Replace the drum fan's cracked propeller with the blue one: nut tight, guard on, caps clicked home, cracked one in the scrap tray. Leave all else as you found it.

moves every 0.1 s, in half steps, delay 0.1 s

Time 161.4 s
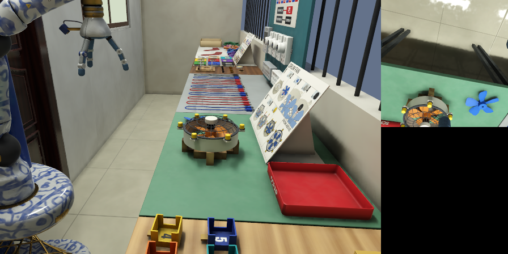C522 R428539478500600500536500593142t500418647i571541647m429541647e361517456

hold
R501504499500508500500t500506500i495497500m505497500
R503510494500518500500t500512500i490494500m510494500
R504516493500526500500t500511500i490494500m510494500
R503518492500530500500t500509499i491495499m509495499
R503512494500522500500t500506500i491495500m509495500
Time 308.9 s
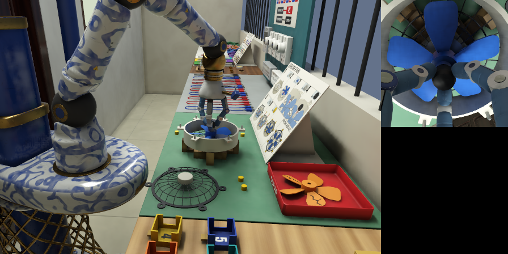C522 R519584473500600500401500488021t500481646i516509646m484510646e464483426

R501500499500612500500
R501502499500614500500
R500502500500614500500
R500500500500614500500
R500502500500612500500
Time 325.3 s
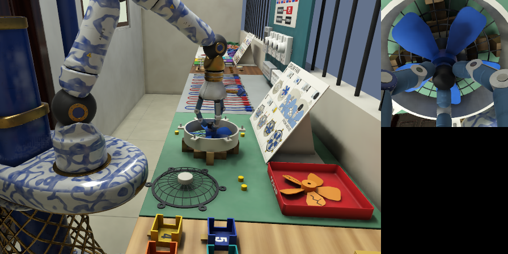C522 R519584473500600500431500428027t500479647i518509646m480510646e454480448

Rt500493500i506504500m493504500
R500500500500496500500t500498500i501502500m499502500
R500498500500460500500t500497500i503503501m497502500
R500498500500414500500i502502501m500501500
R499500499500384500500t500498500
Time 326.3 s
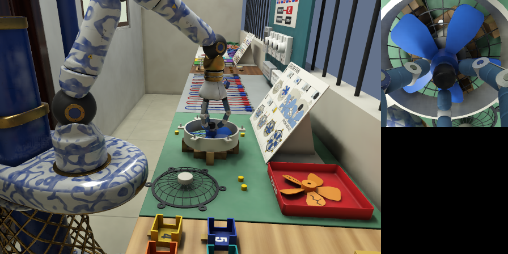C522 R519584473500600499561500421039t500473647i523514647m476514646e455480444

R500500500500378500500
R501500499500378500500
R501500499501378501500
R500500500500378503500
R500498500500376500500
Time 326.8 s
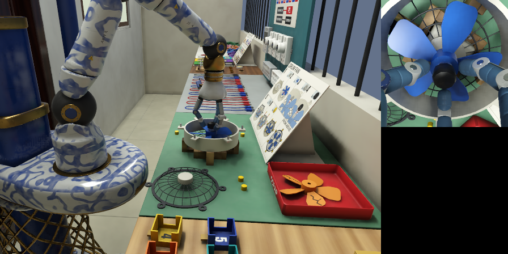C522 R519584473500600500598500521039t500473647i524514647m476514646e457480440

R500498500500378500500
R499500499500378500500
R500502500500378500500t500502500i499499500m501499500
R500500500500378500500t500503499i496498499m503498499
R500498500499376501500t500501500i499499500m501500500
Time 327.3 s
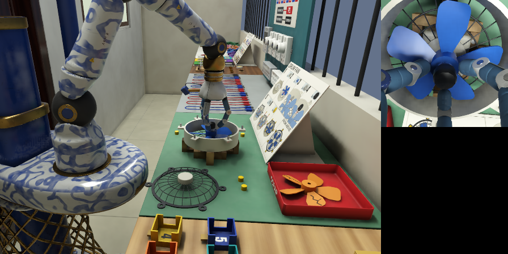C522 R519584473500600500524500597036t500474647i523513647m477513646e459481436

R500498500499376501500m501500500
R500500500500378500500
R500500500500378500500
R499500499500378500500
R500500500501378501500t500501500
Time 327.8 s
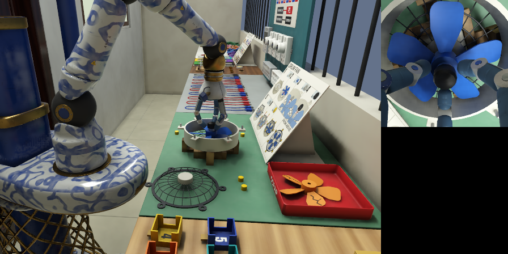C522 R519584473500600499423501564035t500474647i522512647m478513646e462482431

R500500500501378501500t500502500i498499500m501499500
R500500500500380500500t500505500i495498500m504498500
R499500499500386500500t500505500
R500500500500420500500t500505500i495497500m504498500
R500500500500466500500t500505500i496497500m504498500
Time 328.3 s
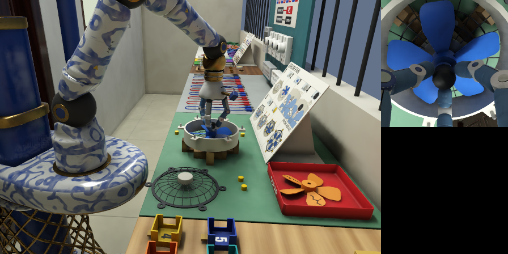C522 R519584473500600500405500470026t500479647i518511647m481511646e466484425

Rt500505500i495497500m504497500
Rt500502499i497498498m502498499
R500500500500504500500t500506496i492495495m507496496
R500500500500540500500t500510494i487492492m512493493
R500500500500586500500t500511495i486492493m513493493
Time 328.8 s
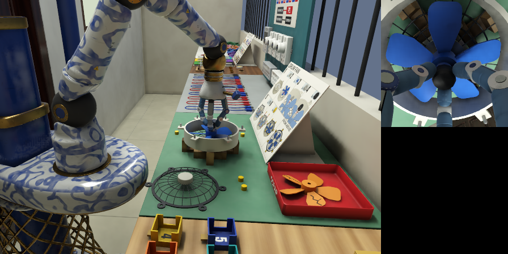C522 R519584473500600499403500477022t500481646i516509646m483510646e465484425

R500498500500612500500
R500498500500620500500
R500498500499622499500
R500498500499624499500i486493493m511492494
R500498500501624499500
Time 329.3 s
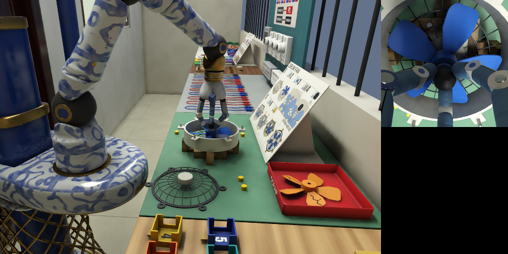C522 R519585473500600499434500575022t500482646i517509646m484511646e462482432

R500498500501622499500
R500498500500622500500
R503498500500624500500
R501498499500624500500
R501498499499622499500
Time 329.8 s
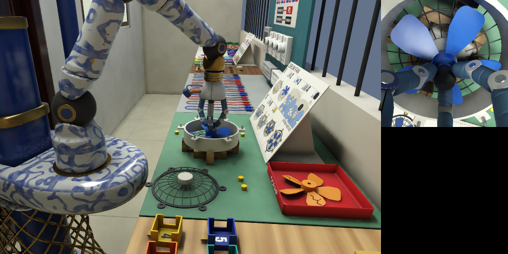C522 R519585473500600500538500592022t500482646i517509646m484510646e459481437

R501498499500624500500i485494493m511491494
R501498499500624500500
R501498499500622500500
R501498499499624499500
R500498497499622499500
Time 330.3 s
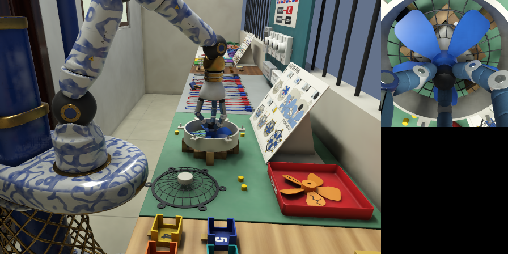C522 R519585474500600500600500505022t500482646i516509646m484510646e457480441

R500498497500622500500
R500498497500622500500
R500498497500624500500
R500498497500622500500
R499498499500622500500
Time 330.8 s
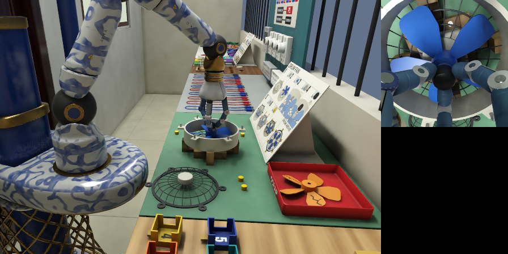C522 R519585473500600500548500412022t500481646i516509646m483510646e455480445

R499498499499622501500
R499498499499624501500t500509496i488495494m510494495
R499498499499622499500t500504498i495498498m504497498
R499498499499618499500t500499500i501500500m499500500
R499498499500582500500t500499500i501501500m499500500
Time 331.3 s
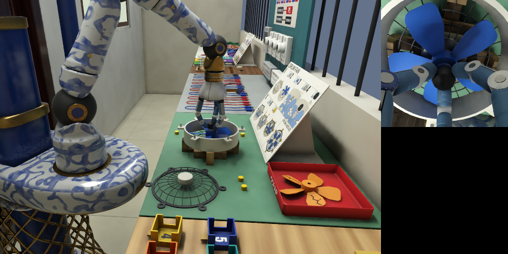C522 R519585473500600500442500418024t500480646i517509646m483510646e454480448

R500498500500534500500t500498500i501501500m499501500
Rt500498500i502502500m498501500
Rt500496500i504503500m496502500
Rt500493500i507504500m493504500
R500500500500488500500t500497500i503502500m497501500
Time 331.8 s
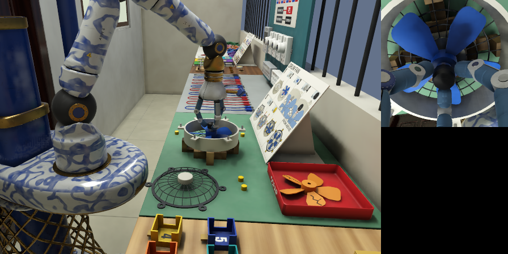C522 R519584473500600500431500428034t500475647i521512647m478513646e453480448

R500500500500446500500t500497500i503502500m498501500
R500500500500402500500
R500500500500382500500
R500500500501380501500
R500498500500378500500
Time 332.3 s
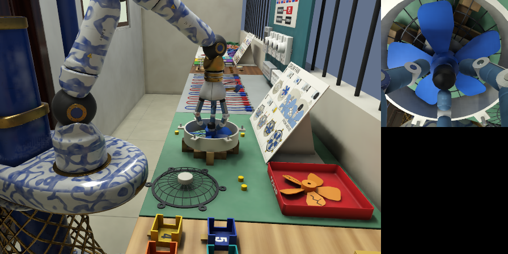C522 R519585473500600500505500400039t500472647i524514647m476513646e455480446

R500498500500378500500
R500500500500378500500
R501500499500378500500
R500500497500378500500
R499500499501378501500t500501500
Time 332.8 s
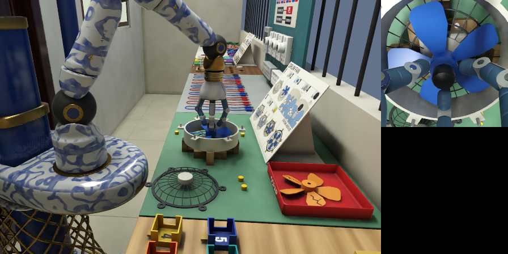C522 R519584473500600500592500461039t500472647i524514647m476513646e456480442

R500500500501376501500t500504499i495497499m505498499
R500500500500378500500t500502500i498499500m502499500
R500498500500378500500t500504498i495497498m505497498
R500500500500378500500t500499500i501500500m499500500
R500500500500376500500m499501501
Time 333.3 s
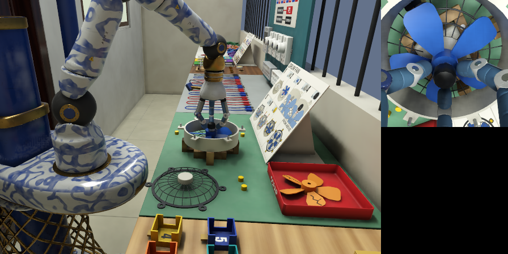C522 R519584473500600500575500566031t500476645i520512645m480511645e458480438

R500500500500378500500t500498501i502501501
R500500500500378500500
R500500500500380500500t500502500i498499500m502498500
R499498499500378500500t500504500i496498500m505497500
R500498500500392500500t500504500
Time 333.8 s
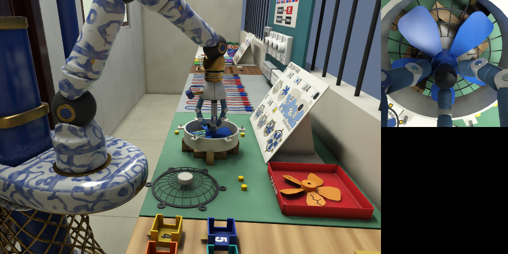C522 R519584473500600500473500596032t500476646i521512646m480512647e460481434

R500500500500436500500t500504500i496498500m505497500
R500500500500476500500t500504500i496498500m505497499
Rt500504500i501500500m501500499
Rt500502500i501500500
R500500500500506500500t500503498i494497497m507497497
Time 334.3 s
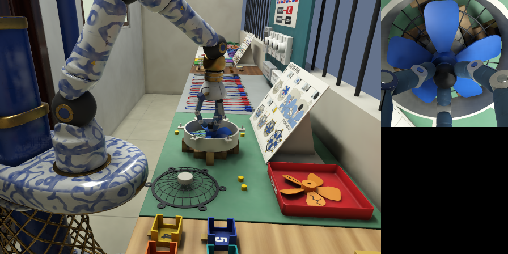C522 R519584473500600500447500585026t500481647i519511647m482510647e461482433

R500500500500528500500t500507497i488493495m513493495
R500500500500554500500t500510495i485491493m516491492
R499498499500586500500t500508497i488494495m513492494
R499498499500608500500t500506497i489496495m510493495
R499498499500620500500t500507497i488495495m511492494
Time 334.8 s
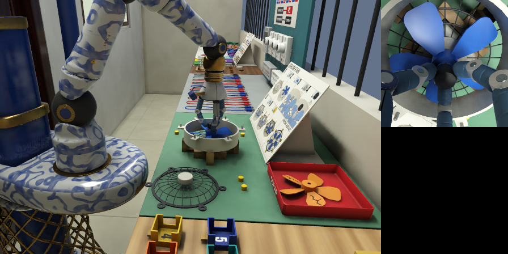C522 R519585473500600500503500600022t500481646i518509646m484509646e460481435

R500498500500620500500t500508496i486494494m513491493
R500498500499620501500t500509496i486494493
R500498500500620500500
R500498500500622500500
R500498500500610500500
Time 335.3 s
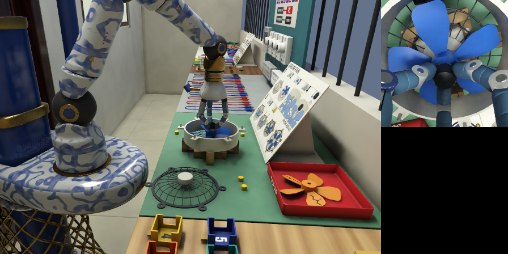C522 R519585473500600500591500542022t500481646i517509646m484508646e458480440

R500498500500566500500
R500498500500524500500
hold
hold
R500498500500514500500t500512494i483494491m516490491
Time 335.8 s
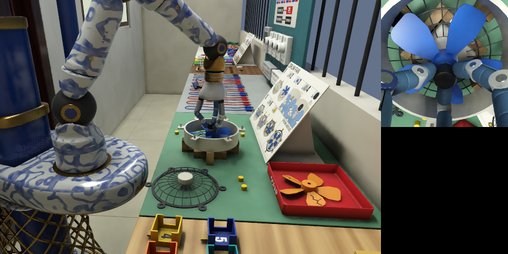C522 R519585473499600500599501514022t500481646i517509646m485508646e457480441

R500498500500530500500t500520489i474488484m525485483
R501498501500538500500t500523487i469486480m528482479
R501498501500538500500t500523487i469486479
R500498503501538499500
R500496503501540499500i468488479m527482479
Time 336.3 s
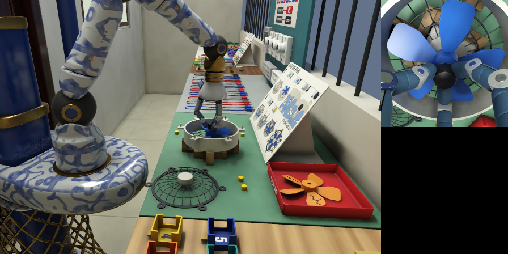C522 R519585473499600500599501483020t500482645i518507646m486508646e457480442

R501496501500540500500
R501496501499538499500
R501496501499528499500m526480479
R503496503500520500500
R503496503501516499500
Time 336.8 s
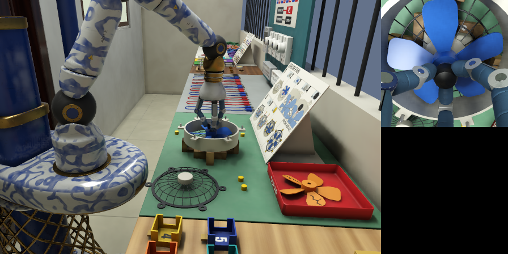C522 R519585473499600499590500457020t500482645i518507646m487510646e457480443

R501496501501514499500i467490479m525478479
R501496501500514500500
R503496503500514500500i466491479m524476479
R501496501500514500500
R500496500501514499500i467493479m524475478
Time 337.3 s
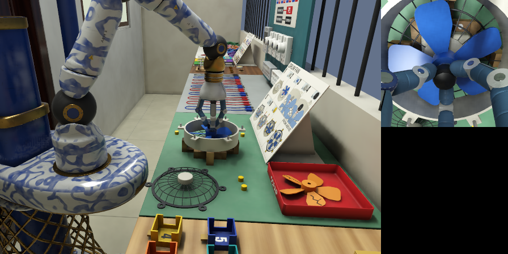C522 R519585473499600500584501446020t500482645i518505646m487511646e456480443

R500496500501514499500
R501496501500514500500i466495479m523474478
R500500500500500500500
Ri466497480m523473478
hold
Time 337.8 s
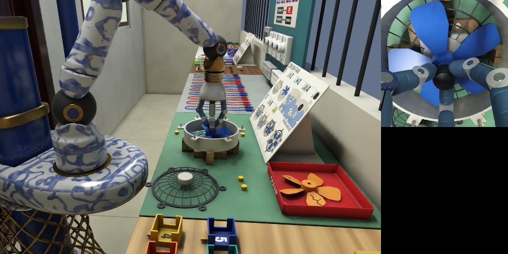C522 R519585473500600500582500443020t500482645i517505645m487511646e456480443

Rt501523487i466498480m522472478
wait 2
R499498499500504500500t501523487i466499480m522471477
R499498499500508500500
hold
Rt501523487i465500480m522470477
hold
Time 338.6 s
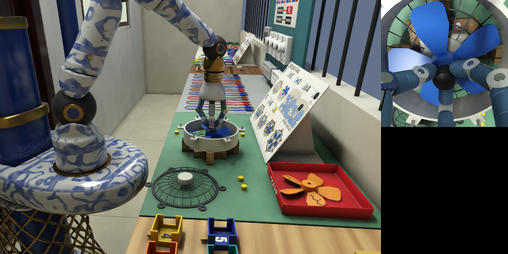C522 R519585473500600500581500441020t500482645i517505645m485510646e456480443

hold
Rt501523487i465501481m522470477
hold
hold
Rt501523487i465502481m522469477
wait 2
Rt501515493i475497488m519481486
Rt500504498i494500498m505495497
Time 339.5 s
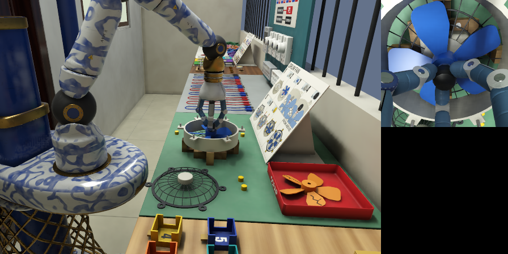C522 R519585473500600500581500442020t500482645i517506645m483507647e456480443

Rt500499500i501500500m500501500
Rt500499500i501501500m499501500
Rt500499500i501502500m499501500
Rt500498500i501502500m498501500
R500498500500502500500t500494500i504505500m494504500
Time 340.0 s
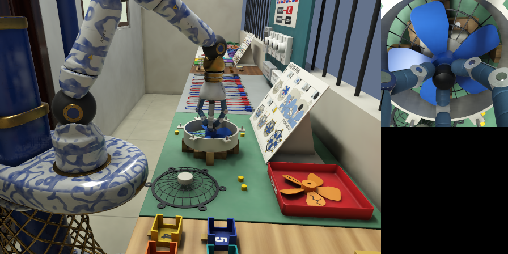C522 R519585473500600500580500441026t500479646i519507646m481509647e456480443

Rt500493500i504506500m495504499
Rt500495500
R500500500t500499501m499502500
R500494500
R500472500
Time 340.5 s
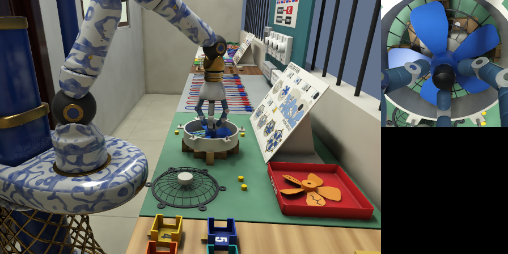C522 R519584473500600500580500440038t500473647i523512646m476513647e456480443

R497454494500496500500i500501501
R492452477500484500500
R485464459500474500500t500496500i503502501m497502500
R478478443500468500500i503502500
R474488433500464500500
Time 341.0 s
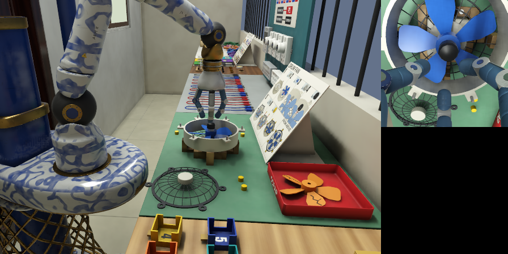C522 R516575466500600500589500454042t500471647i525514647m475514647e447476439

R472498429499464501500
R472504429499464501500
R472508429499464501500
R472510429500464500500
R472512429500462500500
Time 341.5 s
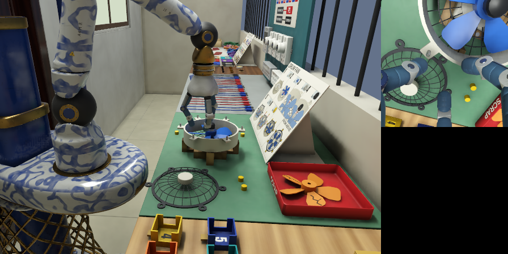C522 R509576447500600501599500486045t500470647i527515647m473515647e438474434

R474516430499462501500
R474520430499464501500
R474524430499464501500
R474528433500464500500
R477534436499464499500
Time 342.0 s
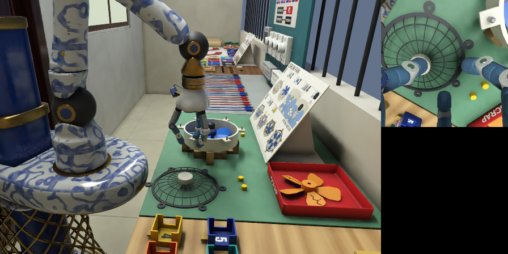C522 R502581429500600501598500520045t500470647i527515647m473515647e434473431

R478542440497462500500
R481548452499466501500
R489548472500476500500
R494540489499486499500
R499522499
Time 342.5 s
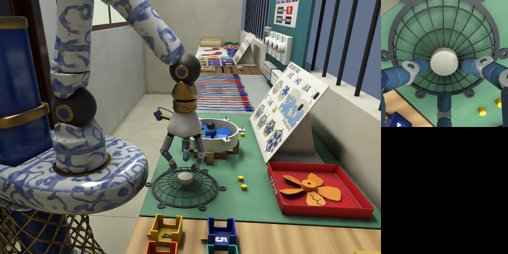C522 R498593418500600501590500544045t500470647i527515647m473515647e439474429

hold
hold
R501516499
R503534497499502501500
R503536497
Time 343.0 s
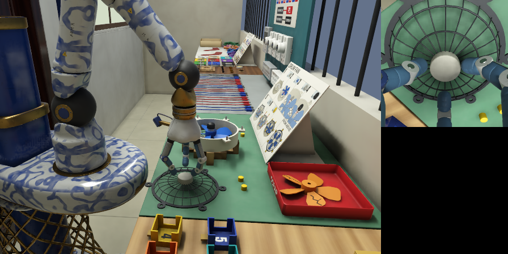C522 R498598418500600500590500544045t500470647i527515647m473515647e443475429

R501526499
R500512500
R500504500
hold
Rt500504500i497499500m503498500
Rt500506500i495497500m505497500
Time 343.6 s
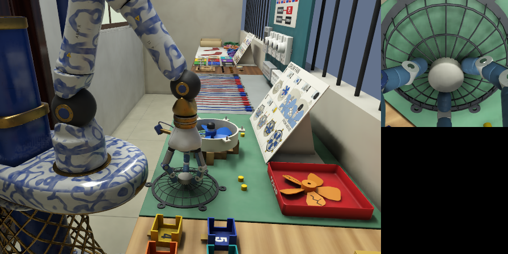C522 R498601418500600500590500543044t500470647i526515647m474515647e447476428

Rt500506500
Rt500506500i499500500m505497500
Rt500504498i495497498m505498498
Rt500510495i487493494m513493494
Rt500515493i480488490m519489490
Rt500512495i484491493m515491493
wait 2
R500480500
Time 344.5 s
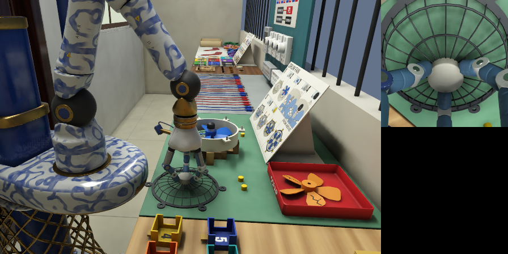C522 R498601418500600500590500543035t500476646i523513646m478513647e447476428

R500456500
R500430500
R500410500i484491493m516491492
R500400500t500514494i482490491m518490491
R501402501t500515494i480489491m520489490
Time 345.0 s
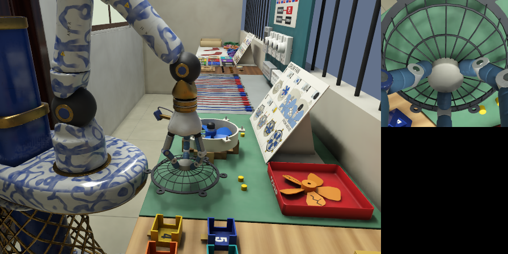C522 R498585418500600500590500543035t500476646i523513646m478513646e432473430

R508418517t500516493i479488489m521488489
R515432538i479488490
R525450565
R533462585501498501500
R536474597
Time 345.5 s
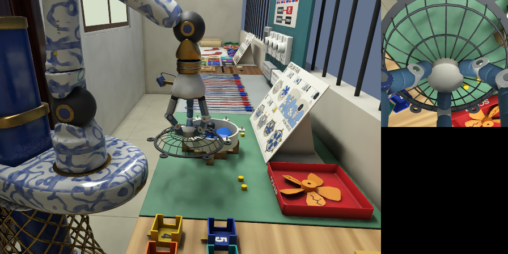C522 R502567428500600499590500543035t500476646i523513646m478512646e427473432

R539480599
R539486602
R537492601
R537498601501498499500
R539506599
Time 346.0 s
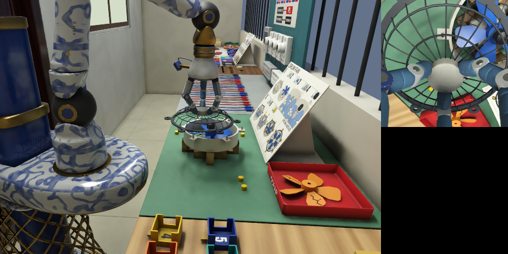C522 R512563454499600499590501544035t500476646i523513646m478512646e439474435

R535518589
R529528575
R518538547
R508542520
R501526504
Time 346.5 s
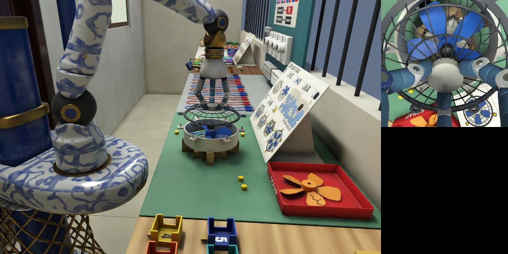C522 R519569473499600499590501545035t500476646i523513646m478512646e452478440

R500508500
hold
hold
hold
R499504499
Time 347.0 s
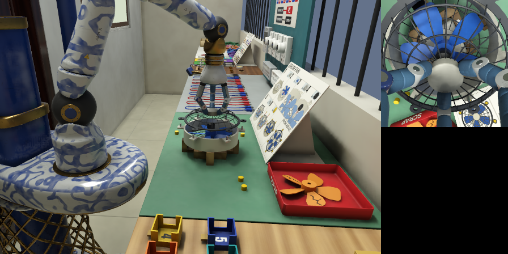C522 R519572473500600500589500545035t500476646i523513646m478512646e452478440

R499508496501502501500
R499510496501504501500
R497510497501504501500
R499510499
R500510500
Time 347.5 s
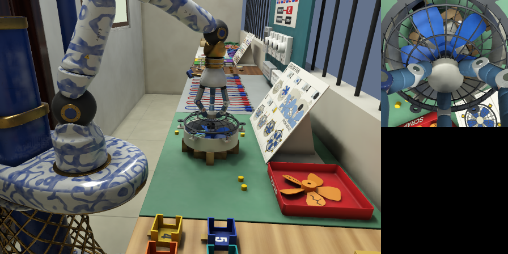C522 R519574473499600501590501543035t500476646i523513646m478512646e453478439

R500510500
R499512499
R499512499
R500510500
R500510500
